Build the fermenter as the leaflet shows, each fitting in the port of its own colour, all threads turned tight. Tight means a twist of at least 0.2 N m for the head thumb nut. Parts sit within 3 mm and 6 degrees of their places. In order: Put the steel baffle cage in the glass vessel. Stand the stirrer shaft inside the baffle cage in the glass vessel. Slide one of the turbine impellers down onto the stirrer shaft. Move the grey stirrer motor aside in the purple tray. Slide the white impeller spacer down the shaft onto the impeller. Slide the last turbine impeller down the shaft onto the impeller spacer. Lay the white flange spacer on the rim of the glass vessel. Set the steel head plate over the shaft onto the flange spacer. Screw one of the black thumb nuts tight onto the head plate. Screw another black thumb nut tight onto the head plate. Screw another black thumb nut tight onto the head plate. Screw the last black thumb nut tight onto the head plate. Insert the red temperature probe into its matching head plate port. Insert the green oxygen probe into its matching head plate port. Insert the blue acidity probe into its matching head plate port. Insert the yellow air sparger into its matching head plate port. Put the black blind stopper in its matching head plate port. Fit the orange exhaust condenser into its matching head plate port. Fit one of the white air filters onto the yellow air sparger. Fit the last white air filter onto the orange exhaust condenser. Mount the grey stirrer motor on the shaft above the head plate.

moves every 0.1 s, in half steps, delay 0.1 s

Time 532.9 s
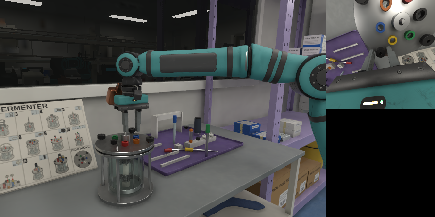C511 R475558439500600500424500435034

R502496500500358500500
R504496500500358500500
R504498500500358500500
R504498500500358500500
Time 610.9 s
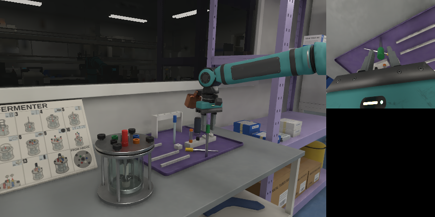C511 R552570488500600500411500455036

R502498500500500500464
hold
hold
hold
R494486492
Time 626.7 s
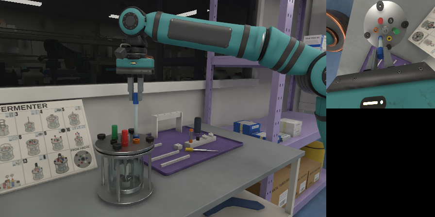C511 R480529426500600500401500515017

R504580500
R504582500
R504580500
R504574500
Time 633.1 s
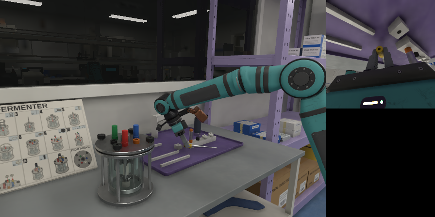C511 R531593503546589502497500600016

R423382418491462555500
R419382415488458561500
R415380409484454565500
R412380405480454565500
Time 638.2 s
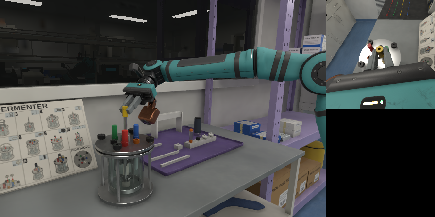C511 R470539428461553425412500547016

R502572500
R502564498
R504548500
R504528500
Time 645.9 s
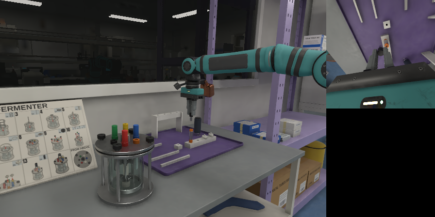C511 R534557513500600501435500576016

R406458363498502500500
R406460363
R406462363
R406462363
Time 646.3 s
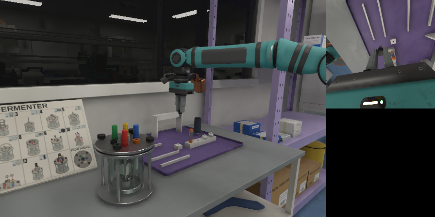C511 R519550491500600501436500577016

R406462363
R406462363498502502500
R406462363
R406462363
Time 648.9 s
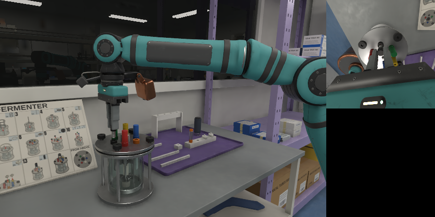C511 R464548413500600500438500578016

R504510500
R504512500
R502512500
R504512500
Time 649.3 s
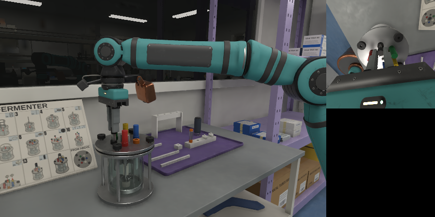C511 R465550413500600500438500578016

R504512502
R504512500
R504510500
R504512500
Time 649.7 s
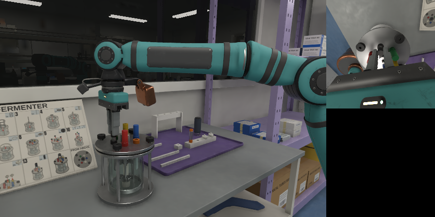C511 R465553413500600500438500578016

R504510500
R504508502
hold
hold
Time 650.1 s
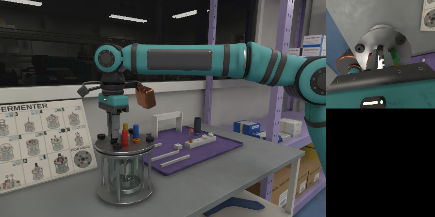C511 R465555413500600500438500578016

hold
R502496500500500500500
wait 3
R504496500500500500510
R504496500500500500508
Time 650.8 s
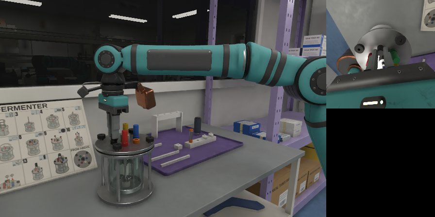C511 R464555413500600499438500578016

hold
hold
hold
R502476500
R504450502502502500500
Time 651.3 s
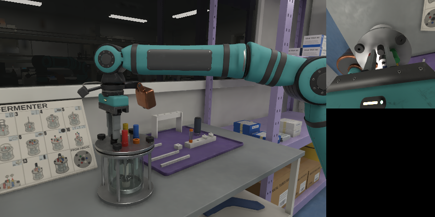C511 R465555413500600499438500578024

R515418519
R533398542
R555410577
R574438606500498502503
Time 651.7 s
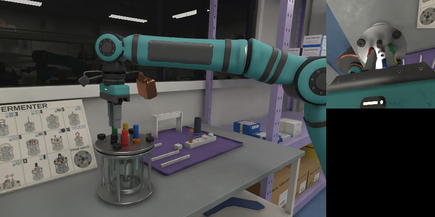C511 R466545416500600500438500579024

R587474623
R594498633500498500500
R594518635
R594528635
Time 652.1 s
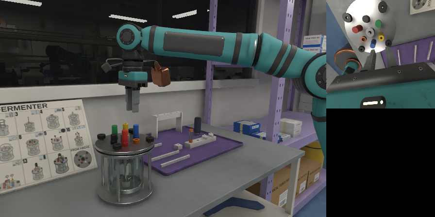C511 R478538434499600500438500578027

R594534633502498500500
R594534633502498500503
R594536633
R594538635
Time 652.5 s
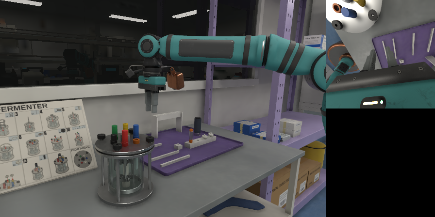C511 R493543456500600500437500578030

R594538635502498500500
R594538635502498500503
R594536635
R594538635
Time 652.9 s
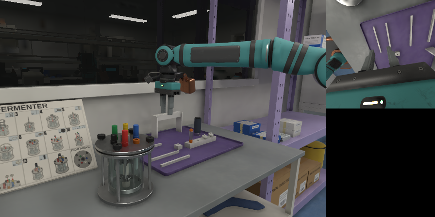C511 R508550478499600500436500577033

R592540635502498500500
R592542633
R590544631
R587548625502498498503
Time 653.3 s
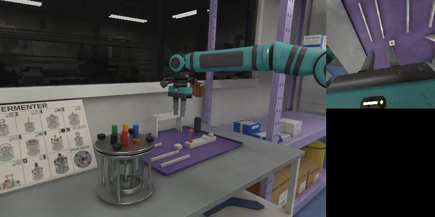C511 R522556499499600500435500576033

R579552612
R566552592
R546550565
R528544540
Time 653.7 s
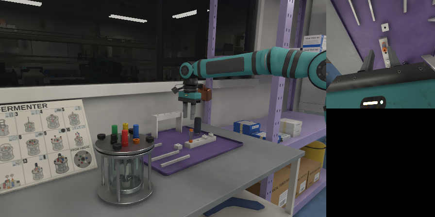C511 R535564518500600500435500576036

R515530521
hold
hold
hold
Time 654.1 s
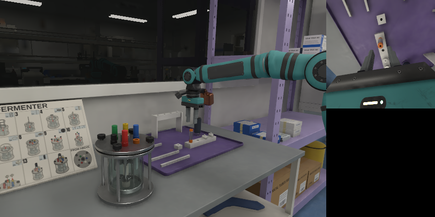C511 R538570524500600500435500576036

hold
R502518498
R500540496
R500560496
R500566496
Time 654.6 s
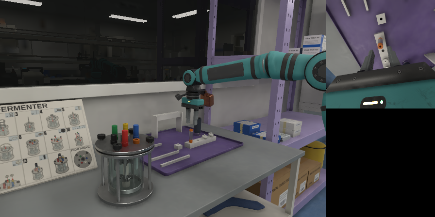C511 R538573524500600500435500576036

R502556498
R502542498
R502524498
hold
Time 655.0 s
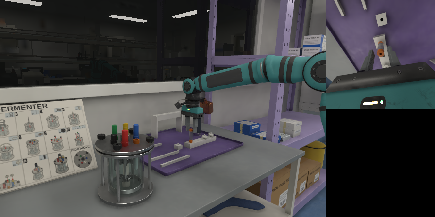C511 R538583523500600500435500576036

hold
hold
hold
R502498500500500500464
hold
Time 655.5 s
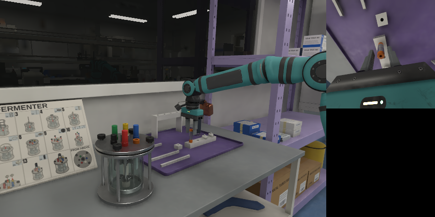C511 R538585523500600500435500576036

hold
hold
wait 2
R500482498
R500454498
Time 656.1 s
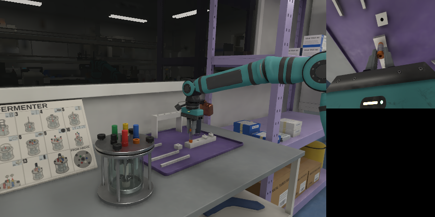C511 R538585523500600500435500576018

R498416492
R493380480
R479364455
R464364426
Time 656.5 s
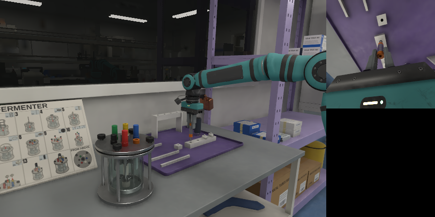C511 R538574523500600500435500576018

R450380399
R439398379498502500500
R432412368
R430424362
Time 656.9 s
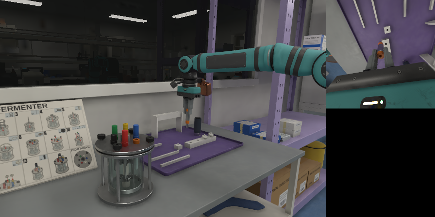C511 R530554509500600501435500576018

R428432358498502502500
R425438356
R425440354
R425442352498502500500
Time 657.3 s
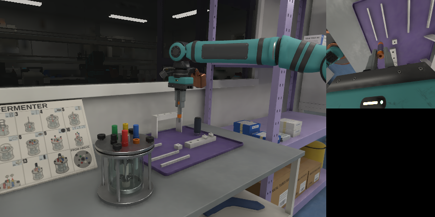C511 R519543486500600501436500577018

R425442352
R425442354
R425442354
R425444354498502502500
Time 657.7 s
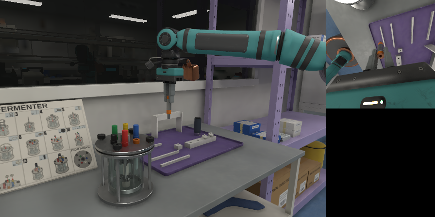C511 R506534463500600501437500578018

R425446352
R425454350
R425470352500502500500
R425490354
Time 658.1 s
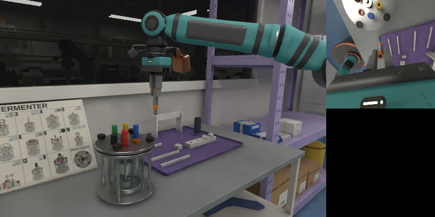C511 R494525439500600501438499578018

R437522375
R455556412
R477572451
R491568479
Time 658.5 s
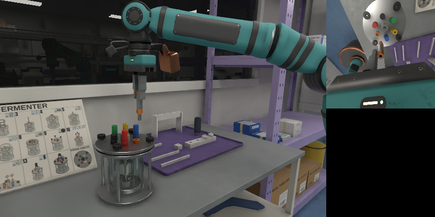C511 R483527418500600501438499579018

R498548492
R502524496
hold
hold
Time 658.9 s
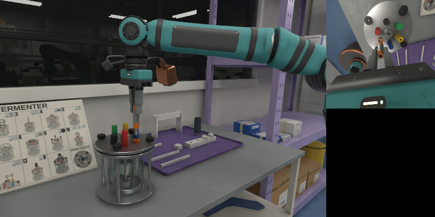C511 R482536416500600501438500579018

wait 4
R504496502
hold
hold
hold
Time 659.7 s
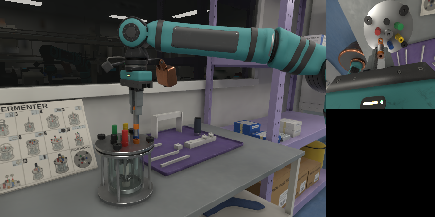C511 R482537416500600501438500579018

hold
R504500500
R504504500
R502508498
R502510498
R502510498
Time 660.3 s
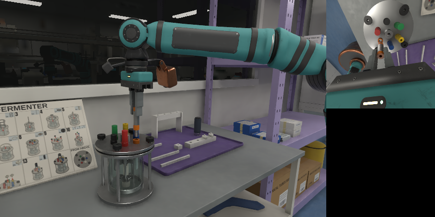C511 R482538416500600501438500579018

R502510500
R502510500
R502510500
R504512500
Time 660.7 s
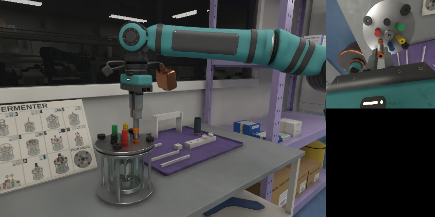C511 R482540416500600501438500579018

R502512500
R502512500
R502512500
R502512500
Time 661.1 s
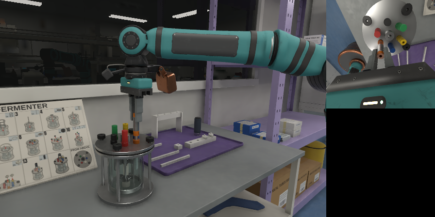C511 R482542416500600500438500579018

R502510500
R504508500
hold
hold
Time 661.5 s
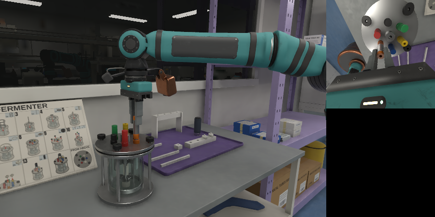C511 R482545416500600500438500579018

hold
hold
R502498500500500500510
R502496500500500500508
